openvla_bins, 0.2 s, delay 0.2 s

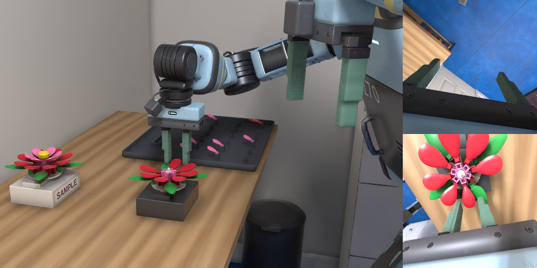R -53 50 1074, 0 94 33, -96 -10 26, 30. L 136 -38 577, -3 95 30, 27 30 -91, 110. Base. Camera 470, 2 -95 -31

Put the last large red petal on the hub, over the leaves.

128 124 127 128 128 128 70 128 128 128 128 128 128 255 128 128 128
